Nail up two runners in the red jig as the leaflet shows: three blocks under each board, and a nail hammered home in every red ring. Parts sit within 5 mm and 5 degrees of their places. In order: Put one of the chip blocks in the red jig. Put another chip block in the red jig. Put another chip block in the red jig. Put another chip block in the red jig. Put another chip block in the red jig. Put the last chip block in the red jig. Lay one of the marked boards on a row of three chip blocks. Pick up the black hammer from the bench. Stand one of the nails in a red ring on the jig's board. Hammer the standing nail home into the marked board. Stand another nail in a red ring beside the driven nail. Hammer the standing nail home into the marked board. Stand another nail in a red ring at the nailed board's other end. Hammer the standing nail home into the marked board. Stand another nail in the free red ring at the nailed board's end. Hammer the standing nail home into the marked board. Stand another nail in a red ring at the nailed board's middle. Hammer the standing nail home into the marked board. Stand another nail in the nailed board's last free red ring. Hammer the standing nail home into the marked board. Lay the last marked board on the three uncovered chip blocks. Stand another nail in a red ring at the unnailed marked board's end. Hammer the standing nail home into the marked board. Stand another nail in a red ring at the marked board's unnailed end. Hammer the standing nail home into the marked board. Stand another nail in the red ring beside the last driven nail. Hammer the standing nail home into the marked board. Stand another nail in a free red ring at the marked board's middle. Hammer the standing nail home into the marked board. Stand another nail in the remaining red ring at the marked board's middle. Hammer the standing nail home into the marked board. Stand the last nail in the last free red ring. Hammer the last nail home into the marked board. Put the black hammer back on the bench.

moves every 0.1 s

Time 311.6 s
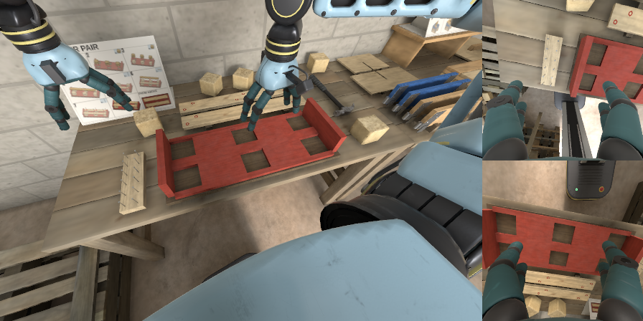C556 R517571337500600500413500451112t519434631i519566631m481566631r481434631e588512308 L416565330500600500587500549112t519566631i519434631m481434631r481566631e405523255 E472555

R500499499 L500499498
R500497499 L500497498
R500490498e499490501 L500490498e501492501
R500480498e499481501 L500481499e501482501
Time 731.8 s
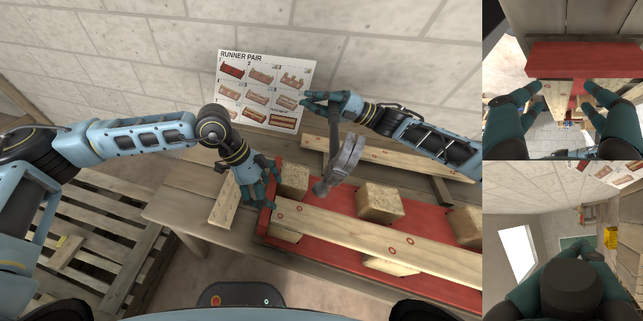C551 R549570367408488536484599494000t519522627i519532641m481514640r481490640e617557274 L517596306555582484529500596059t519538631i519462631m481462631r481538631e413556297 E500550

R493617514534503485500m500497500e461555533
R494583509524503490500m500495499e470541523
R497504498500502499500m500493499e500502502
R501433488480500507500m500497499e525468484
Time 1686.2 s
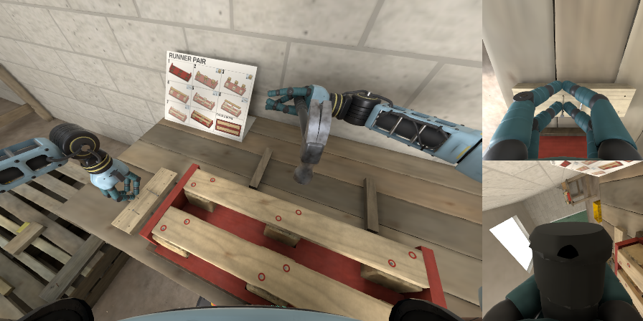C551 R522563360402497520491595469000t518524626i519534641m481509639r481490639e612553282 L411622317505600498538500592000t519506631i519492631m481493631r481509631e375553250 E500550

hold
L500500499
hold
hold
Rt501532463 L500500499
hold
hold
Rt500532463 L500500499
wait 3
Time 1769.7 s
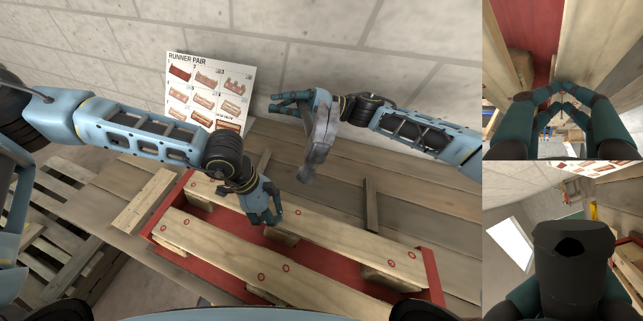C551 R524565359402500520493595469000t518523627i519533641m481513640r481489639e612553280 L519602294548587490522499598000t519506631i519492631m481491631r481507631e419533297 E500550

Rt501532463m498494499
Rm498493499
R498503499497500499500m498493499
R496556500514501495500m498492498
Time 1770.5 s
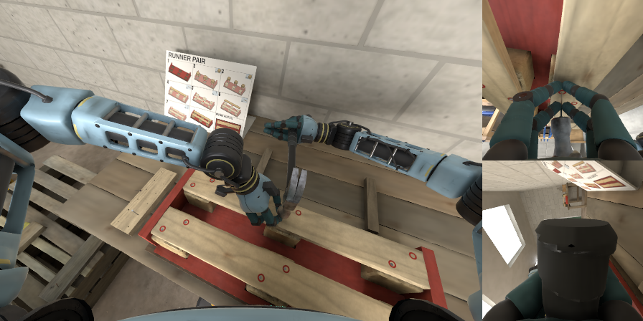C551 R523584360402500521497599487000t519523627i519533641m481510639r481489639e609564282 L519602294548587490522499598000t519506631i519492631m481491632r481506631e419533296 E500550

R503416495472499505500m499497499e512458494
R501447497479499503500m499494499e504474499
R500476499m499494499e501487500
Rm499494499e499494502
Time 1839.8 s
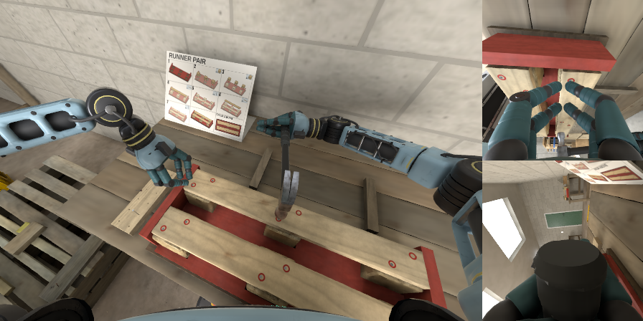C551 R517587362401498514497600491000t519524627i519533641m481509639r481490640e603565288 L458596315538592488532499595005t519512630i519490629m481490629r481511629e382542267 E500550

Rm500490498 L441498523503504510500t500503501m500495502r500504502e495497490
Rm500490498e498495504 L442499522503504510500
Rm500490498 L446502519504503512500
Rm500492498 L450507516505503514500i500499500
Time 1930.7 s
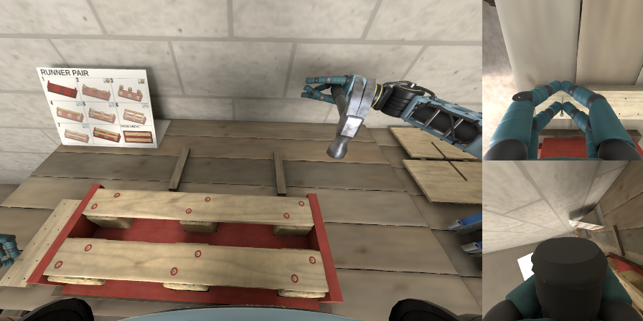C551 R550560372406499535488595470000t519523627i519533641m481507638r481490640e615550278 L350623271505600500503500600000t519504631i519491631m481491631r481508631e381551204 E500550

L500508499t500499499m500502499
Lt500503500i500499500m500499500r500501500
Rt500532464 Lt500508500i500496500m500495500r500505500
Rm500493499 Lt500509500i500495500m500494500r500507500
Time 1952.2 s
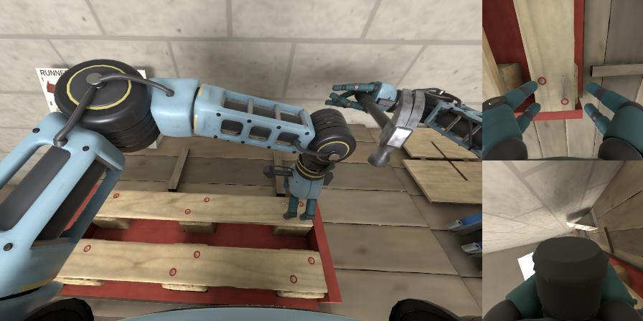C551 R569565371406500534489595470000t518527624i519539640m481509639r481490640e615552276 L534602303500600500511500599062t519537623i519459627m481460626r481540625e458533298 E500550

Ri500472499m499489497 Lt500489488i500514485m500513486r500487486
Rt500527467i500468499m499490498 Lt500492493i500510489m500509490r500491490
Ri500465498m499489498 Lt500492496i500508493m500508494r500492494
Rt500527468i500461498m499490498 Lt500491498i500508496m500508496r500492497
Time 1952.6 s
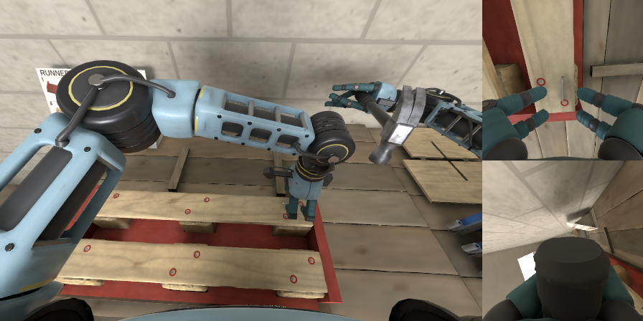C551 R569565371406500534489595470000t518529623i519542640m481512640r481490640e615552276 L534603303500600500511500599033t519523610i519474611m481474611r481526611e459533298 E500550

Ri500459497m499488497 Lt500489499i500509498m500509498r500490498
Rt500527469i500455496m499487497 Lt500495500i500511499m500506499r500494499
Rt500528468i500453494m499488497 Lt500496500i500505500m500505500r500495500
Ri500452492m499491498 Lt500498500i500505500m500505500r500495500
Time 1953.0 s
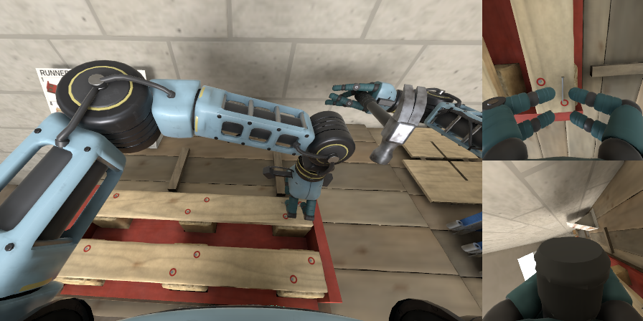C551 R569565371406500534489595470000t518525625i519537641m481511640r481490640e615552276 L534603303500600500511500599015t519515609i519484609m481482609r481518609e459533298 E500550

Ri500451491m499491498 Lt500499500i500501500m500503500r500497500
Ri500448490m499490498 Lt500498499i500505498m500504498r500496498
Rt500530466i500446488m499490498 L499500499t500499499i500501499m500501499r500499499
Ri500444487m499490498 L499502499t500497498i500505497m500505497r500495497
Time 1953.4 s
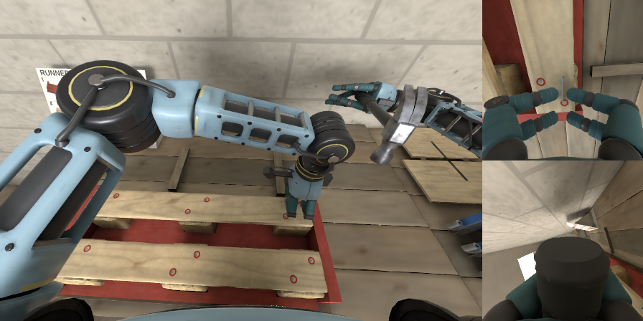C551 R569565371406500534489595470000t518524626i519535641m481513640r481490640e615552276 L534603303500600500511500599008t519512608i519487608m481487608r481513608e459533298 E500550

Ri500444486m499490498 L499505499t500500501i500500501m500501501r500499501
Rt501531465i500443485m499489498 L499508498r500500501
Rt501531464i500443485m499489497 L499510498
Ri500442484m499489497 L499511498500500499500
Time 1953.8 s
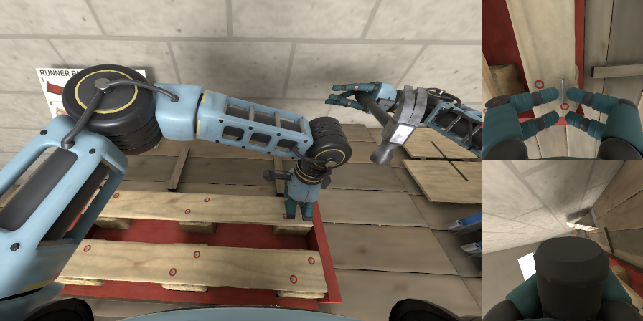C551 R569565371406500534489595470000t519524626i519535641m481512640r481490640e615552276 L534606303499600500511500599008t519512609i519488609m481488609r481512609e459534299 E500550

Rm499489497 L499512499
Ri500441483m499488497 L499512499
Ri500440482m499487496 L498509499
Rm499487496
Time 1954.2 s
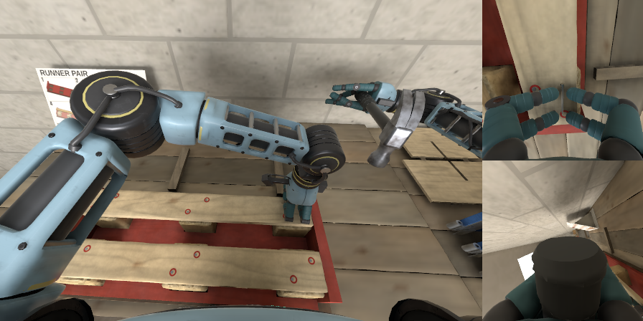C551 R569565371406500534489595470000t519524626i519534641m481507638r481490640e615552276 L534610303500600500511500599008t519512609i519488609m481488609r481512609e459536299 E500550

Rt500532463m499488496
Rm499490497
Rm499492498
Rm499492498
Rm499492498
Rm499492498
Rm499492498 L500500499
Rm499492498 L500502498
Rm499492498 L500502498
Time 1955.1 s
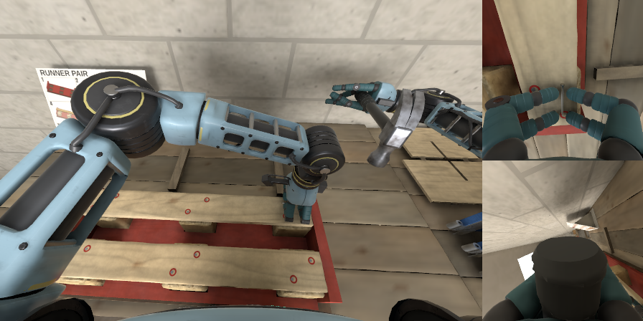C551 R569565371406500534489595470000t519524626i519534641m481507639r481490640e615552276 L534610303500600500511500599008t519512609i519488609m481488609r481512609e459537299 E500550

Rm499492498
Rm499492499 Lt500501500
Rm499493499
R499498499m499494499
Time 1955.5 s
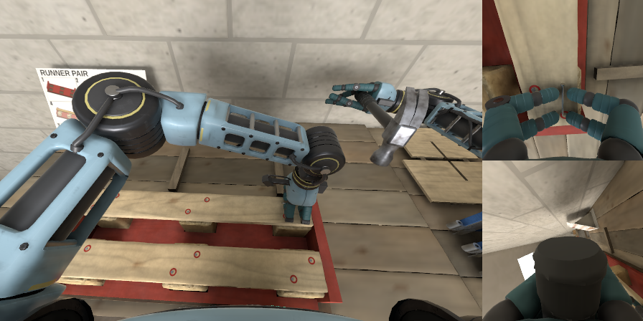C551 R569565371406500534489595470000t519524626i519534641m481512640r481490640e615552276 L534611303500600500511500599008t519512609i519488609m481488609r481512609e460537299 E500550

Rt499532463m499494499 Li500499501
Rm499494499 Lm500499501
Rm499492499 Lt500497501i500503501m500503501r500497501
Rt500532463m499491498 Lt500496501i500504501m500504501r500495501
Rm499490498 Lt500495500i500505500m500505500r500495500
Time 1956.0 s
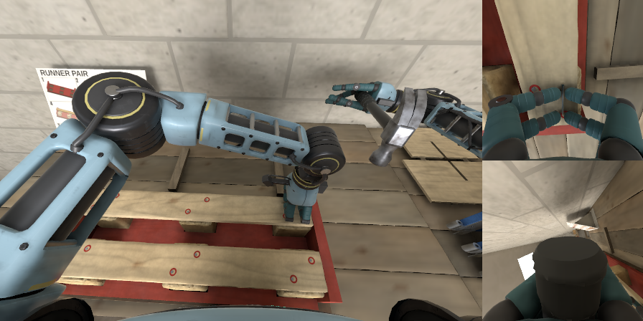C551 R569565371406500534489595470000t518524626i519534641m481514640r481490640e615552276 L534610303500600500511500599002t519509609i519491609m481491609r481509609e460537299 E500550

Rm499490498 Lt500495500i500505500m500505500r500495500
Rm499487497 Lt500499499i500502499m500502499r500498499
Rm499487497 Lt500495496i500508494m500509494r500491494
Rm499487497 Lt500493494i500511491m500511491r500488491
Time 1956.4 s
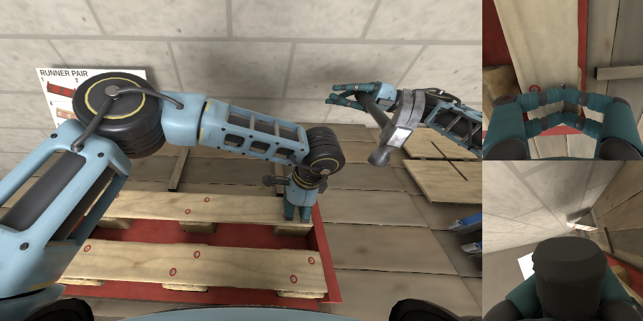C551 R569565371406500534489595470000t518524626i519534641m481511640r481490640e615552276 L534611303500600500511500599000t519506608i519495607m481494608r481506608e460537299 E500550

Rm499489497 Lt500496498i500507496m500508495r500492495
Rm499489497 Lt500499500i500502499m500503498r500497498
Rm499490498 L499498499t500500501i500501500m500502499r500498499
Rt501532463m499490498 L499497499
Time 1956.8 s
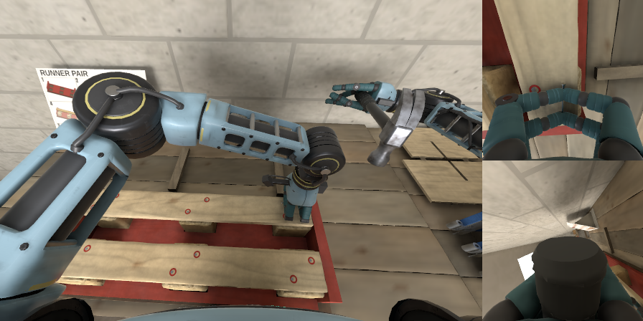C551 R569565371406500534489595470000t518524626i519534641m481510640r481490640e615552276 L534611303500600500511500599000t519505608i519496607m481495608r481504608e460537299 E500550

Rm499491498 L499494499
Rm499491498 L499492499500500500500
Rm499491498 L498490499
Rm499490498 L498489499
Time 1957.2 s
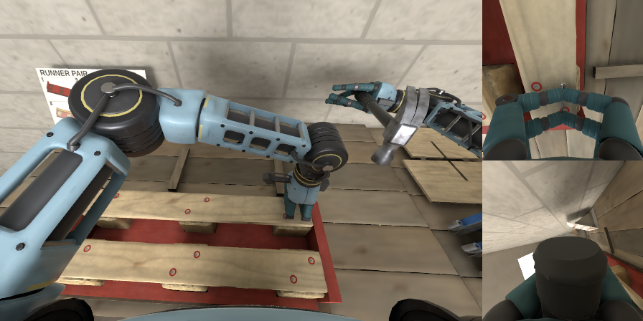C551 R569565371406500534489595470000t519524627i519534641m481512640r481490640e615552276 L534608303500600500511500599000t519505608i519496608m481495608r481504608e459536299 E500550

Rm499491498 L498491498
Rm499491498
Rt500532463m499490498
Rm499489498
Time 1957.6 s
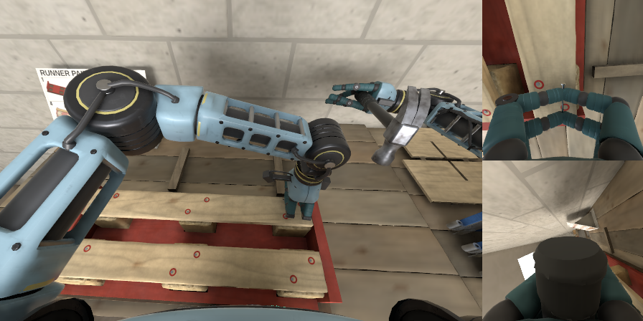C551 R569565371406500534489595470000t519524627i519534641m481513640r481490640e615552276 L534606303500600500511500599000t519505608i519496608m481495608r481505608e459535299 E500550

Rm499489497
Rm499489497
Rm499490497 L496495498500499500500
Rm499489497 L490489497500497500500
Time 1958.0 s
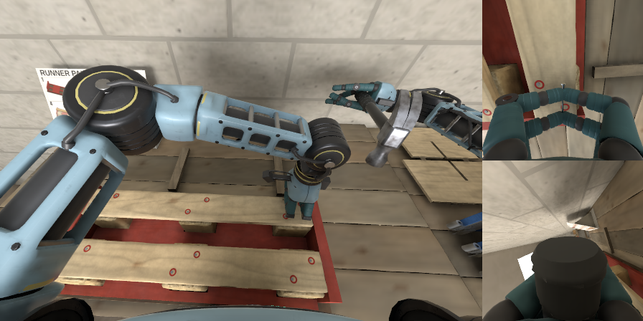C551 R569565371406500534489595470000t519524626i519534641m481510639r481490640e615552276 L534606302500600500511500599000t519505608i519496608m481495608r481505608e459535299 E500550

Rm499489497 L479485496500492500500
Rm499491498 L467485496500488500500
Rm499491498 L456489498500483500500
Rm499491498 L450493499500480500500i500501500r500497497
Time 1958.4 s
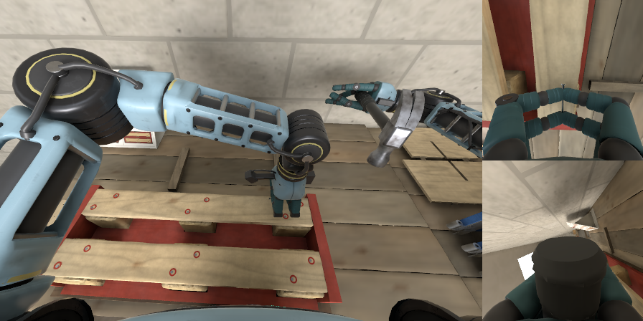C551 R569565371406500534489595470000t519524626i519534641m481509639r481490640e615552276 L523601302501600501495499600000t519505608i519496608m481495608r481505608e449530300 E500550

Rm499491498 L446497500499478500500
Rm499491498 L445498500499477501500
Rm499490497 L445498500499477501500
Rm499490498 L445498500499477501500
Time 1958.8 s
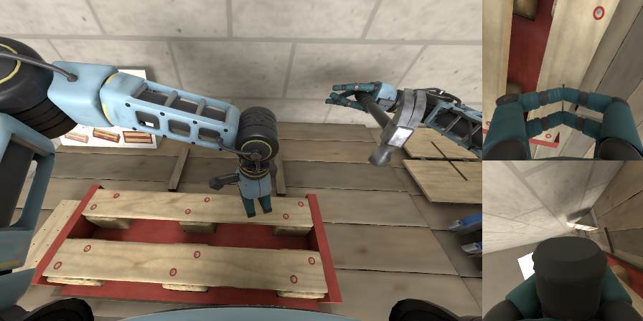C551 R569565371406500534489595470000t519524626i519534641m481508639r481490640e615552276 L504600302501600500469500595000t519505608i519496608m481495608r481505608e431527298 E500550

Rm499491498 L445498500499477501500e451494486
Rm499491498 L444499501499477501500e452494482
Rm499491498 L445499501500477501500
Rt499532463m499489497 L446499500500477501500
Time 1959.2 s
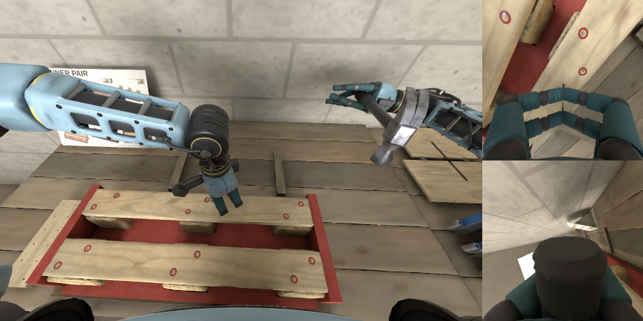C551 R570565371406500534489595470000t519524627i519534641m481511640r481490640e615552276 L485600302501600500444500583000t519505608i519496608m481495608r481505608e414525292 E500550

Rm499489497 L448499500499477501500
Rm499490497 L449499501499477501500
Rt500532463m499491498 L450500501499477501500
Rm499491498 L450500501500477501500
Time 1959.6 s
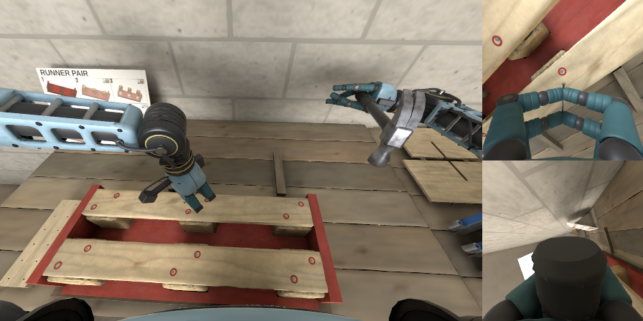C551 R570565371406500534489595470000t518524626i519534641m481509639r481490640e616552276 L468600303501600500423501564000t519505608i519496608m481495608r481505608e398527282 E500550

Rm499491498 L451500501500477501500
Rm499491498 L451500501500477501500
Rm499491498 L451500501499477501500
Rm499491498 L451500501499477501500
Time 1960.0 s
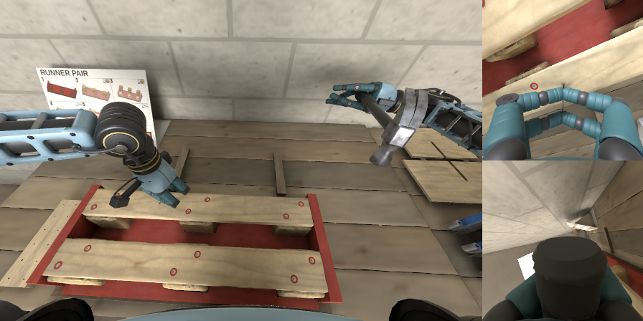C551 R570565371406500534489595470000t518524627i519534641m481511640r481490640e616552276 L454600303501600500410501544000t519505608i519496608m481495608r481505608e385532269 E500550

Rm499490498 L451500501500477501500m500502498e476517463
Rm499490497 L451501501500477501500
Rt501532463m499490497 L451500501499477501500
Rm499488497 L451500500499477501500
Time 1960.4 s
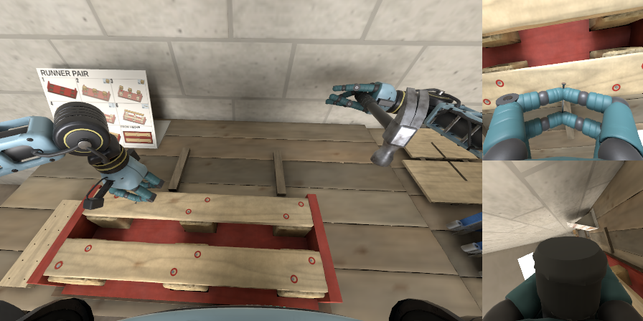C551 R570565371406500534489595470000t519524627i519534641m481511640r481490640e616552276 L435600304502600500401502514000t519505608i519496608m481495608r481505608e377540255 E500550

Rm499488497 L450500500498477501500
Rm499490497 L450501500497477501500
Rm499491498 L449501500497477501500
Rm499491498 L449500500496477501500
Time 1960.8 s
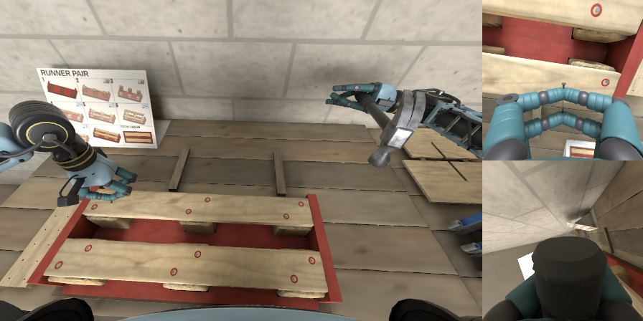C551 R570565371406500534489595470000t519524626i519534641m481509639r481490640e616552276 L418600304502600497401502487000t519505608i519496608m481495608r481505608e374548243 E500550

Rm499493498 L449500500496477500500
Rt500532463m499492498 L449500500496478500500
Rm499492498 L449500500496478500500
Rm499491498 L448500500496478500500
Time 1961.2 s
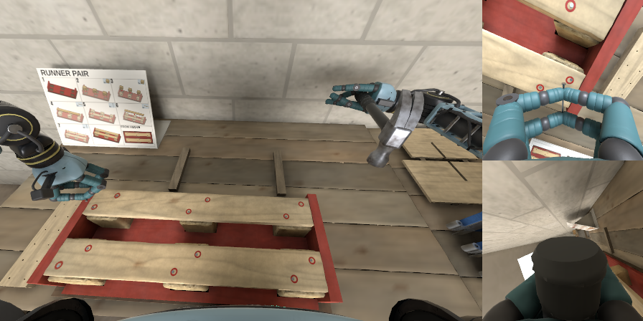C551 R570565371406500534489595470000t519524626i519534641m481509639r481490640e616552276 L401600304505600494408502461000t519505608i519496608m481495608r481505608e373553236 E500550

Rm499491498 L448501500496477499500
Rm499491498 L449502499495477499500
Rm499492498 L450503498495478498500
Rm499492498 L450506496495478498500
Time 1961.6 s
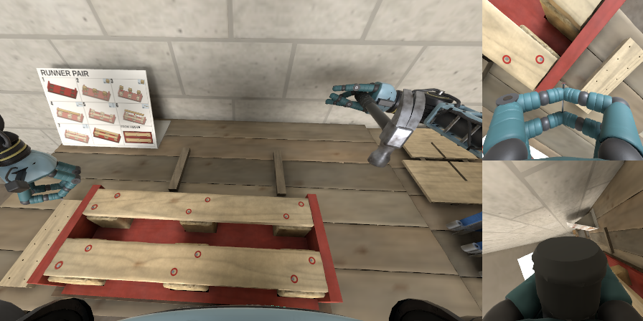C551 R570565371406500534489595470000t519524627i519534641m481510639r481490640e616552276 L383601304511599490422502438000t519505608i519496608m481495608r481504608e373554233 E500550

Rm499492498 L450510494495479496500
Rm499492498 L450514491494479495500
Rm499492498 L451518489493480493500
Rm499491498 L451520488493480493500
